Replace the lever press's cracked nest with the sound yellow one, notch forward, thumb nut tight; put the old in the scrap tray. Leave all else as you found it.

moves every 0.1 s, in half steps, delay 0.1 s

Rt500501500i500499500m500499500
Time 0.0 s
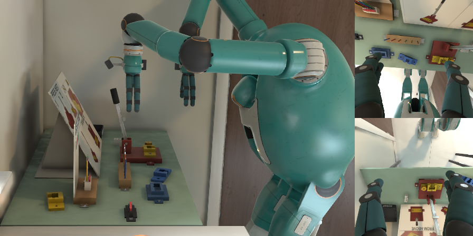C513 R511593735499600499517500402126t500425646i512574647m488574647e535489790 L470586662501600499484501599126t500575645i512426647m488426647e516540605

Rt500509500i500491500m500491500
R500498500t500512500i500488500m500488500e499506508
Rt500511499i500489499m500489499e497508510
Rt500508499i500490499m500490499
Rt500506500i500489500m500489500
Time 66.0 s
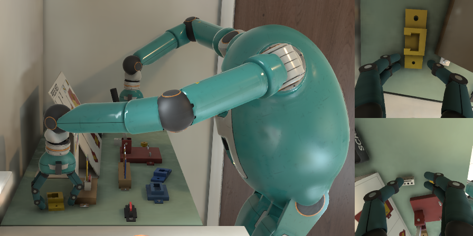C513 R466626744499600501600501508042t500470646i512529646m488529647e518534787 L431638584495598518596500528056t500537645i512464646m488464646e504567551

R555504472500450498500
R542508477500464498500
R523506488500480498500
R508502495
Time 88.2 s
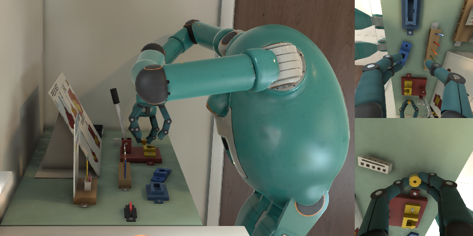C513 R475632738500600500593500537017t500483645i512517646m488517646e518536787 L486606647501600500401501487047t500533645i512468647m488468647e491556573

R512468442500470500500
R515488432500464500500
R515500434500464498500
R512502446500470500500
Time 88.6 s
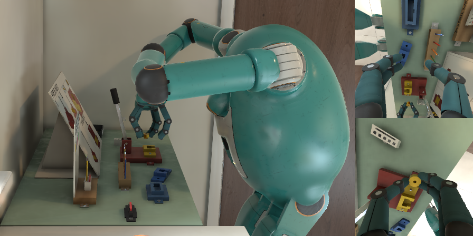C513 R478626726500600501582500558017t500483645i512517646m488517647e512539784 L486606647501600500401501487047t500533645i512468647m488468647e491556573

R510504461500478500500
R507506473500486500500
R503504486498492500500
R500502496
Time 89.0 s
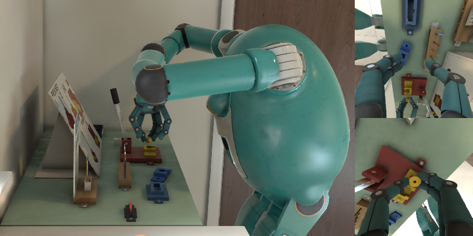C513 R480627718500600501572500569017t500483645i512517646m488517647e508543782 L486606647501600500401501487047t500533645i512468647m488468647e491556573

hold
hold
R502504500
R502508500
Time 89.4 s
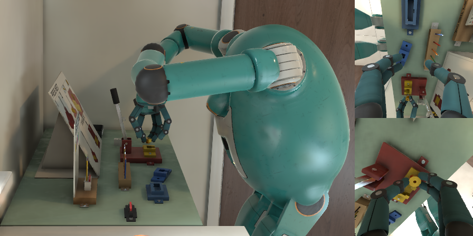C513 R480628717499600500572500570017t500483645i512517646m488517647e508543782 L486606647501600500401501487047t500533645i512468647m488468647e491556573

R502510500
R502508500
R500506500
R500506500500502500500
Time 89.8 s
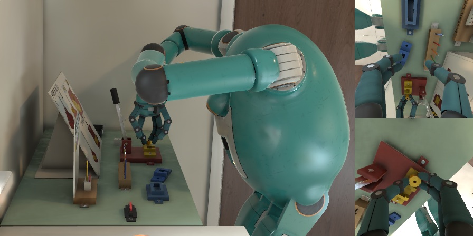C513 R480629717499600500572500570017t500483645i512517646m488517647e508544782 L486606647501600500401501487047t500533645i512468647m488468647e491556573

R500504500502510500500
R500502500500522500500
R500500500500540500500e498496498
R500500500500556500500
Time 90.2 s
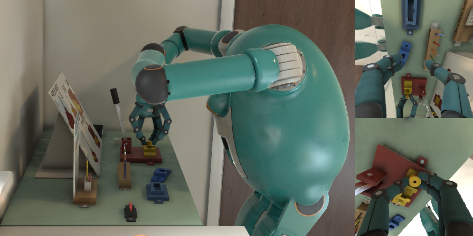C513 R480630718500600500583500556017t500483645i512517646m488517646e508544781 L486606647501600500401501487047t500533645i512468647m488468647e491556573

R500500498500562500500t500508497i500494498m500493498
R500500498500560500500i500495498m500494498
R500500498500536500500i500494498m500493498
R500500498500512500500t500509497i500493498m500492498
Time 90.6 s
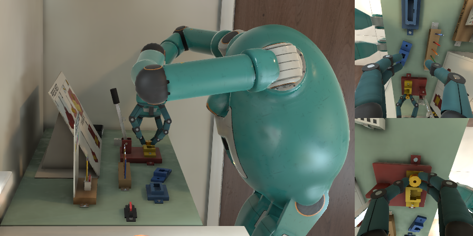C513 R480630718500600500598500520017t500483645i512517646m488517646e508544782 L486606647501600500401501487047t500533645i512468647m488468647e491556573

Rt500510496m500491497
hold
Rt500508497i500494498m500493498
Rt500503499i500498499m500498499
Rt500499500i500501500m500501500
Rt500498500i500502500m500502500
Rt500497500i500503500m500503500
hold
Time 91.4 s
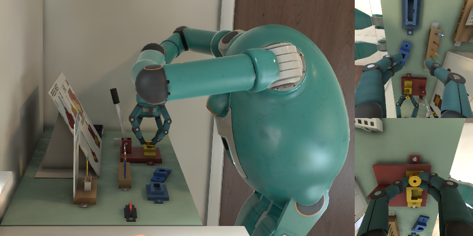C513 R480630717500600500598500519023t500480645i512520646m488519647e507544781 L486606647501600500401501487047t500533645i512468647m488468647e491556573

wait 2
Rt500499500m500501500
R500494502500496500500
R500486502500490500500
R500482500500480500500
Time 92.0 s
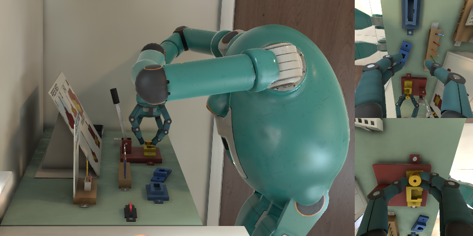C513 R480629718500600500598500521025t500478645i512520646m488521647e508544782 L486606647501600500401501487047t500533645i512468647m488468647e491556573

R500484500500466500500
R500492502500442500500
R500498502500422500500
R500500500500412500500
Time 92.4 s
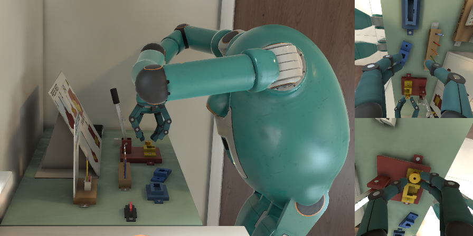C513 R480626718500600500585500553025t500478645i512520646m488521647e508542782 L486606647501600500401501487047t500533645i512468647m488468647e491556573

R500500500500416500500
R500500500500448498500
hold
R500500500500498500500
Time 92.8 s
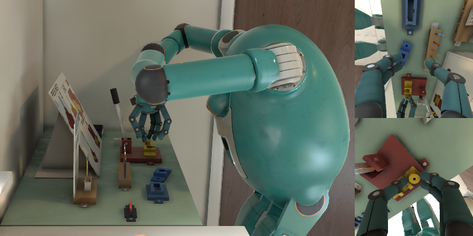C513 R480626718500600500550500587025t500478645i512520646m488521647e508542782 L486606647501600500401501487047t500533645i512468647m488468647e491556573

hold
Rt500504500i500497500m500496500
R500502500500502500500i500496500m500495500
R500504500t500504500i500496500m500495500
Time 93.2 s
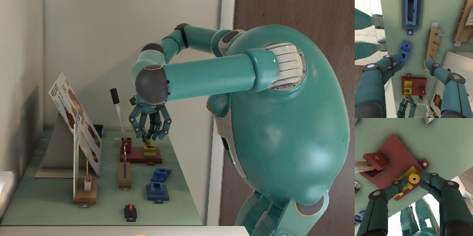C513 R480627718500600500550500586020t500481645i512518646m488518647e508542782 L486606647501600500401501487047t500533645i512468647m488468647e491556573

R500506500500502500500t500503500i500496500m500496500
Rt500503499i500498500m500498499
R500504500500504500500t500502500i500498500m500499500
R500506500500506500500t500503499m500497499
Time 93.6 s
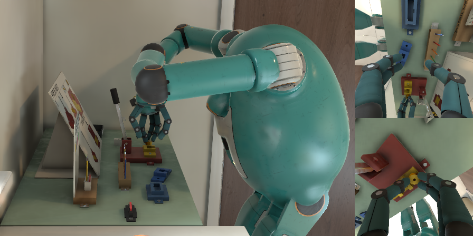C513 R480627718500600500552500585014t500484645i512515646m488515646e508542782 L486606647501600500401501487047t500533645i512468647m488468647e491556573

R500506500500510500500t500506498i500496499m500494499
R500506500500522500500t500510496i500493497m500491497
R500506500500560500500t500508497i500494498m500492498e498500498
R500506500500596500500
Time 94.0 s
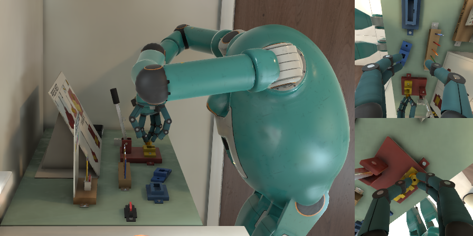C513 R480628718500600500570500571007t500489643i512513645m488514646e508542782 L486606647501600500401501487047t500533645i512468647m488468647e491556573

R500506500500614500500t500504499i500496499m500493498
R500506498500618500500t500503499
R500506498500620500500i500497499m500494498
R500506498500618500500t500501500i500498499m500495499
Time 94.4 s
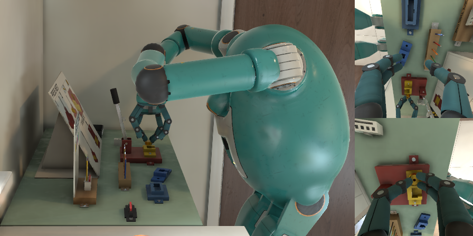C513 R480628718500600500600500493007t500489643i512513646m488514646e509544782 L486606647501600500401501487047t500533645i512468647m488468647e491556573

R500506496502618500500
R498506496502618500500i500499499m500496499e496506498
R498506496500618500500t500500501i500499500
R498506496500618500500m500497499
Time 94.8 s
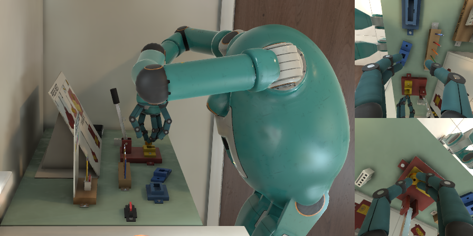C513 R480628718501600501558500419008t500489643i512513645m488514646e509545782 L486606647501600500401501487047t500533645i512468647m488468647e491555573

R498506498500618500500i500499500
R498506498500618500500t500499500
R498506498500618502500i500501500m500499500
R500508500500616500500t500498500m500501500e500504500
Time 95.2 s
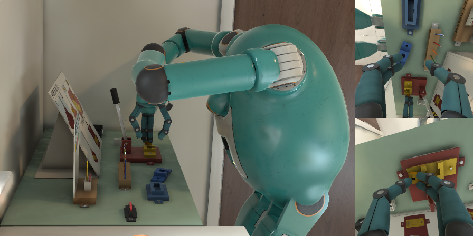C513 R480628718500600500474500403008t500487644i512513646m488511645e509546783 L486606647501600500401501487047t500533645i512468647m488468647e491556573

R502506500500618500500t500499501m500501500
R502506498500618500500t500502500i500499500m500499500
R502506498500618500500t500505499i500496499m500496499
R502506498500618502500t500506498m500495498
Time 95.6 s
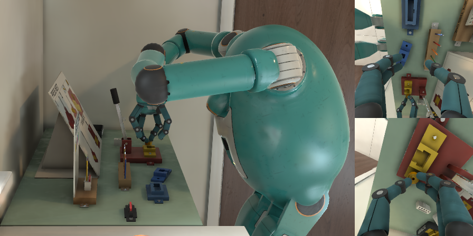C513 R480628718501600500409501458007t500488643i512513645m488511645e510547783 L486606647501600500401501487047t500533645i512468647m488468647e491556573

R500506496500618502500t500505499m500497499
R500506496498618502500t500504499i500497499m500498499
R498506496498618502500t500503499i500498499e500504498
R497506494500618502500t500502500m500499500
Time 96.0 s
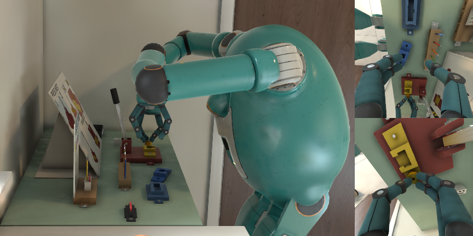C513 R480628718500600500410500543007t500488643i512513646m488511645e511548783 L487606647501600500401501487047t500533645i512468647m488468647e491556573

R495506494500618502500t500501500i500499500
R496506496500618502500
R496506496500618502500
R494506497500610502500m500499500
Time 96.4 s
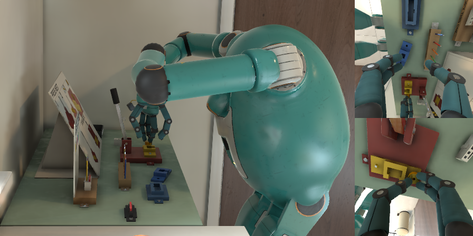C513 R481628718500600500477500597007t500488643i512513646m488512646e511550783 L487606647501600500401501487047t500533645i512468647m488468647e491556573

R494506499500568502500t500500501i500499500m500499500
R494506499500526502500t500499501
Ri500499500m500500499
Rt500497501i500501500
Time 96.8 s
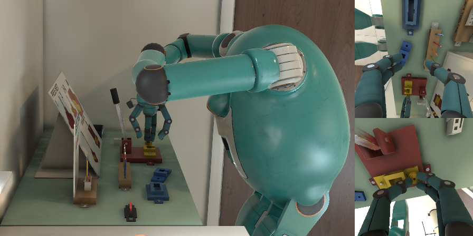C513 R480628718500600501507499600007t500489643i512514646m488512646e511551783 L487606647501600500401501487047t500533645i512468647m488468647e491556573

R494504501498498500500m500501500
R496498500500494500500t500496501i500501500
R496494500500482500500t500494502i500503501m500503501
R500494498500444500500t500493502i500504501m500505501e496486498
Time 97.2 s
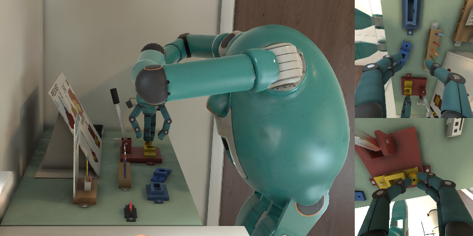C513 R480627718500600500501500600012t500485644i512515646m488514646e511551783 L486606647501600500401501487047t500533645i512468647m488468647e491556573

R500496500500404500500
R500498500498386500500i500502500
R500500500498384500500
R500500500500384500500
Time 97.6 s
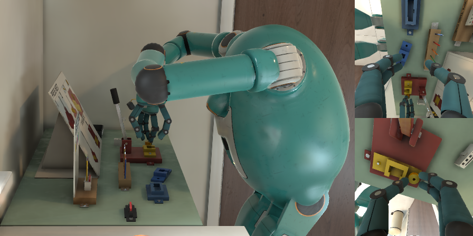C513 R480627718500600500429500571020t500481646i512518647m488518647e511548783 L486606647501600500401501487047t500533645i512468647m488468647e491556573

R500500500500384500500
R500500500500382500500
R500500500500382500500
R500500500498384498500e496488496
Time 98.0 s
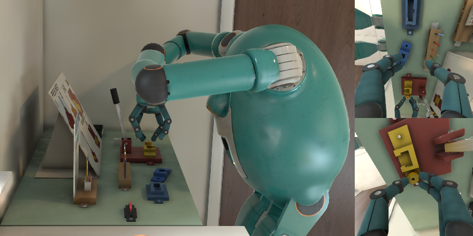C513 R480627718499600500400499490021t500481646i512518647m488518647e510548783 L486606647501600500401501487047t500533645i512468647m488468647e491556573

R500500500498384498500
R500500502500384500500
R500502500500384500500
R500500500500382500500
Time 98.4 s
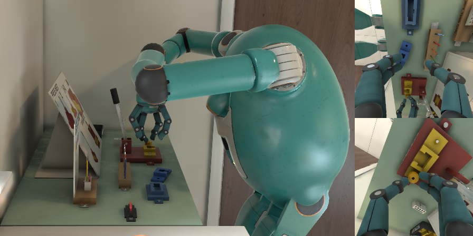C513 R480627718500600500444500417021t500481646i512518647m488518647e510546783 L486606647501600500401501487047t500533645i512468647m488468647e491556573

R500500500500382500500
R500500500500384500500
R500500500500384498500e496492498
R500500500500382498500
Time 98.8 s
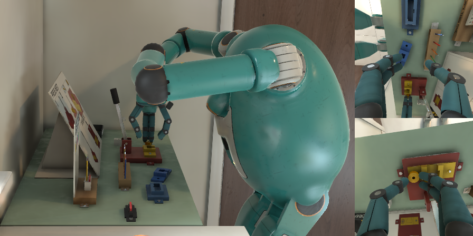C513 R480627718500600500528500404021t500481646i512518647m488518647e509545783 L486606647501600500401501487047t500533645i512468647m488468647e491556573

R500500500498382500500
R500502500498382500500
R500500500500384500500
R500500500500384500500
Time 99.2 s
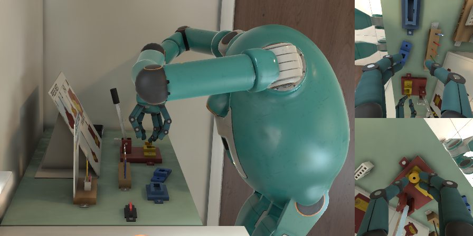C513 R480627718500600500592500461021t500481646i512518647m488518647e509544782 L486606647501600500401501487047t500533645i512468647m488468647e491556573

R500500500500384500500e496490496
R500500500500384500500
R500500500500384500500
R500500500500382500500
